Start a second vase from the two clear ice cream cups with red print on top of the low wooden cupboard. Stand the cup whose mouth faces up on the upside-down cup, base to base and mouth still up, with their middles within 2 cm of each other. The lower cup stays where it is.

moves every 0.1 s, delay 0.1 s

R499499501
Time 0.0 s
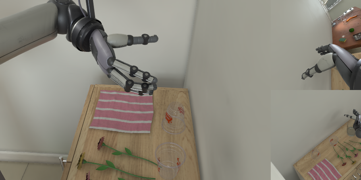C540 R506559346599510495493526404081t513490603i518589604m503590605r489590602e420552314

R499504502
R498512503499499501500
R496527504498498503500
R493542504497496504500
R490556504495494507500
R488565505494491508500
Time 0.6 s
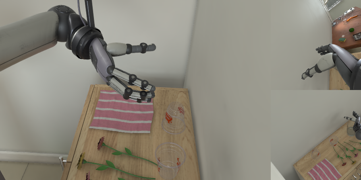C540 R505568347599513497494523403081t513490603i518589604m503590605r489590602e421555312

R486570504493490510500
R485572505493489511500
R485572504492488513500
R486572504492488513500
R487572504491487514500e508522492
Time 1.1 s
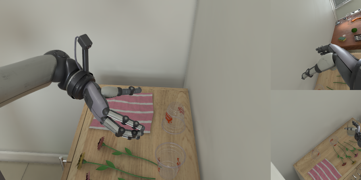C540 R500596349596527509506514401081t513490603i518589604m503590605r489590602e423562308

R488572504491487514500
R489572505491487514500
R491572506492488513500
R495573507492489512500
R499573507492489511500
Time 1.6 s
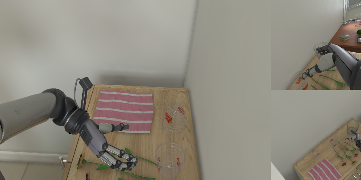C540 R496625351587545521521505402081t513490603i518589604m503590605r489590602e428570307

R505570508493490510500
R510563509494492509500
R514550509496494507500
R514536508497496504500
R511521506
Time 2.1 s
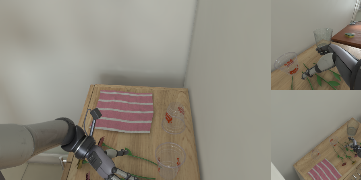C540 R499651354578557526532500405081t513490603i518589604m503590605r489590602e438579315

R506510503499499501500
R502503502
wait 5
R499498502
hold
hold
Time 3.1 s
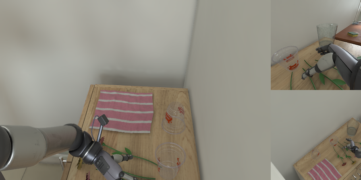C540 R501655355576559527533500406081t513490603i518589604m503590605r489590602e439580316

hold
R500500502
R503503504
R508507508
R517514515501500499500
R526519520501500498500
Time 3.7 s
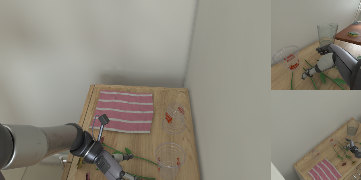C540 R502656356576559526533500406081t513490603i518589604m503590605r489590602e441582319

R533521522
R535519520501500498500
R534515518501499498500
R531511514
R526506512
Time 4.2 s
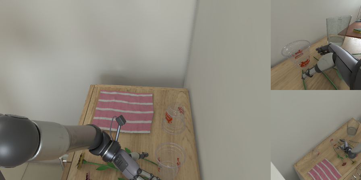C540 R515664363578557527533500406081t513490603i518589604m503590605r489590602e447590329

R521504509
R515502507
R511501505
hold
hold
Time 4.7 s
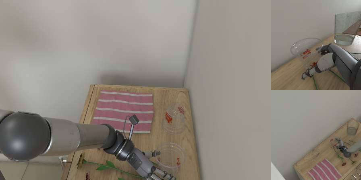C540 R523666366578556528534500406081t513490603i518589604m503590605r489590602e448592333

hold
hold
Rt500504501i500496501m500496500r500496500
Rt500512501i500488501m500488500r500488500
Ri500487501m500488500r500488500
Rt500511500i500490500m500488500r500489500
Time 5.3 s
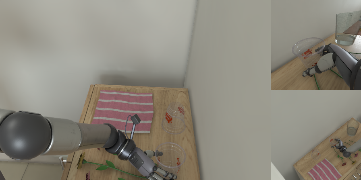C540 R523666366578556528534500406066t513500605i518578606m503580605r490579602e449592333

Rt500504500i500499500m500499500r500495500
Rt500503500i500499500m500498500
Rt500503500r500495500
Rt500507500i500497500m500497500
Ri500497500
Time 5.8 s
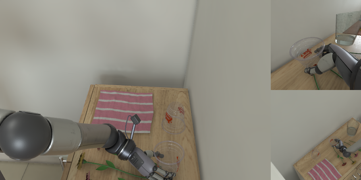C540 R523666366578556528534500406058t512505604i518576606m503575605r490571602e448592333

Ri500496500
Ri500495500m500498500r500499500
Rr500499500
Rt501506500
hold
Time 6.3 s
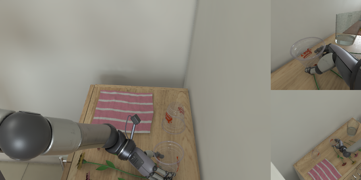C540 R523666366578556528534500406056t512505604i518575605m503573605r490569602e448592333

hold
R499493501e499500496
R498486501e498494494
R498474503
R497463507
R499452517501498501500
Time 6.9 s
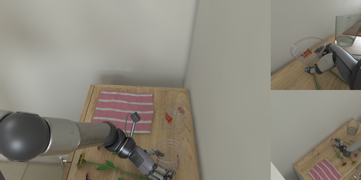C540 R523661367578556528534500406056t513506604i518575605m503573605r490569602e448589331

R501446529502496501500
R505448543502494502500
R509455555502493502500
R513465565502492503500
R515475570503492503500
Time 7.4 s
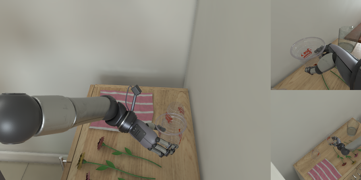C540 R525642380575557534539503408056t513506604i518575605m503573605r490569602e447579337

R516484570503492503500
R516492567503493502500
R515497559502495501500
R513500550502496501500
R509501537
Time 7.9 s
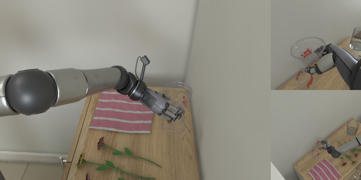C540 R532638406569558542547508412056t513506604i518575605m503573605r490569602e450582355

R506501526
hold
R501500507
hold
hold
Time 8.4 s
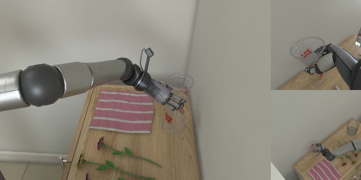C540 R534638415568558544549509413056t513506604i518575605m503573605r490569602e450585361

hold
R499501501
R498504501499500500500
R498507501
R498508501
R499508501
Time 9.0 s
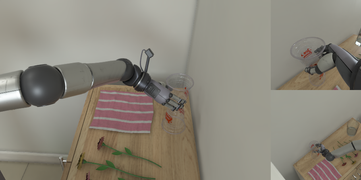C540 R534640415568558544549509413056t513506604i518575605m503573605r490569602e450586362

R499507501
R499505500
hold
R499501500
R499500500
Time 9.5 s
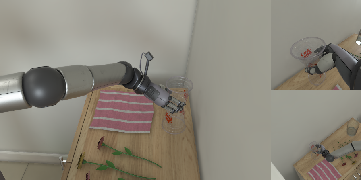C540 R534642415568558544549508413056t513506604i518575605m503573605r490569602e450587362

hold
hold
R499500500t500504500i500497500r500499500
Rt500501500i500499500
Rt500499500i500501500m500501500r500501500
R498500500t500498500i500502500m500503500r500503500
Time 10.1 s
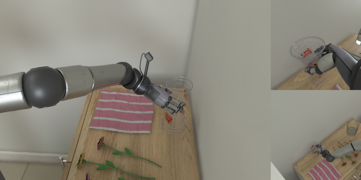C540 R534643415568558544549508413056t513505604i518575605m503573605r490569602e450588362

R497500499t500497500i500504500m500504500r500505500
R496499499t500495500i500505500m500505500r500505500
R494499497t500488500i500508500m500511500r500515500
R492499496t500487499i500508500m500513500r500517500
R486499493i500507499
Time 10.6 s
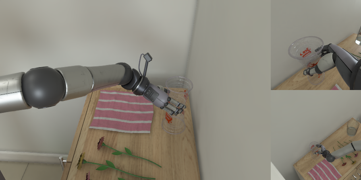C540 R532643414568558544549508413080t513493604i518585605m503586606r490585603e450587361

R480499490e501493482
R472498485e500488476
R465496481
R458493477
R453489474
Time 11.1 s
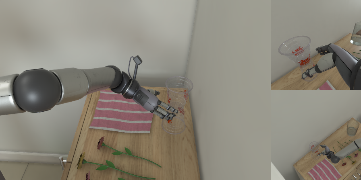C540 R522642408568558544549508413081t513490603i518589604m503590605r490590602e450581352

R454485475
R458482477
R468483483
R478486488
R487491494
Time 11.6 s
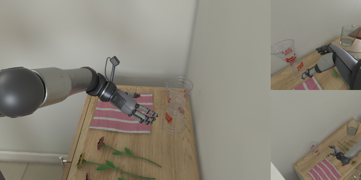C540 R507636400568558544549508413081t513490603i518589604m503590605r490590602e446573341

hold
hold
hold
hold
hold
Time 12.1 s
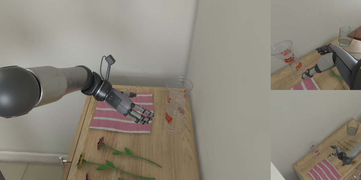C540 R505635399568558544549508413081t513490603i518589604m503590605r490590602e446572340

hold
hold
hold
hold
hold
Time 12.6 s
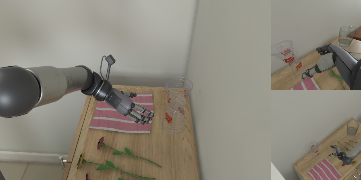C540 R505635399568558544549508413081t513490603i518589604m503590605r490590602e446572340

done
